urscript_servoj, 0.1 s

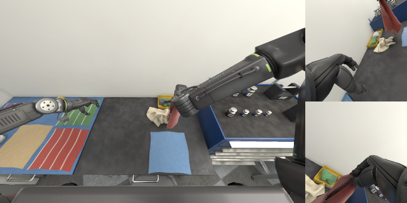R joints 125 26 -137 134 39 -80 133, 486 -124 1142, 35 -7 -93, 91 -20 36, 0, tips 13 30 105, 22 40 105, 7 40 106, -9 36 47, -18 35 43. L joints 91 87 -114 109 111 -24 -35, 470 344 1046, 14 -13 -98, -78 60 -19, 48, tips 12 -9 105, 20 -69 106, 5 -70 106, -9 -34 55, -18 -33 50. Torso joints 861. Base. Head 0 50. Camera 130 1 1527, 64 0 -77, 0 -100 0
servoj([2.1729, 0.4501, -2.3891, 2.3464, 0.6751, -1.3883, 2.3282]) # right
rq_move(255) # right
set_thumb([0.013, 0.030, 0.105]) # right
set_index([0.022, 0.040, 0.105]) # right
set_middle([0.007, 0.040, 0.106]) # right
set_ring([-0.009, 0.036, 0.047]) # right
set_little([-0.018, 0.035, 0.043]) # right
servoj([1.5920, 1.5102, -1.9845, 1.8958, 1.9350, -0.4210, -0.6169]) # left
rq_move(102) # left
set_thumb([0.012, -0.009, 0.105]) # left
set_index([0.020, -0.069, 0.106]) # left
set_middle([0.005, -0.070, 0.106]) # left
set_ring([-0.009, -0.034, 0.055]) # left
set_little([-0.018, -0.033, 0.050]) # left
set_torso([0.861])
set_base([0.000, 0.000, 0.0000])
set_head([-0.0013, 0.8739])

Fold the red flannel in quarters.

servoj([2.1468, 0.3853, -2.3423, 2.3356, 0.6417, -1.3771, 2.3161]) # right
set_thumb([0.014, 0.049, 0.098]) # right
set_index([0.017, 0.031, 0.100]) # right
set_middle([0.004, 0.032, 0.101]) # right
servoj([1.4927, 1.4850, -1.9479, 1.7954, 2.3898, -0.4466, -1.1756]) # left
rq_move(101) # left
set_thumb([0.012, -0.008, 0.105]) # left
set_index([0.020, -0.069, 0.105]) # left
set_ring([-0.008, -0.034, 0.055]) # left
set_little([-0.018, -0.033, 0.051]) # left
set_base([0.000, 0.000, 0.0002])
set_head([0.0008, 0.8739])
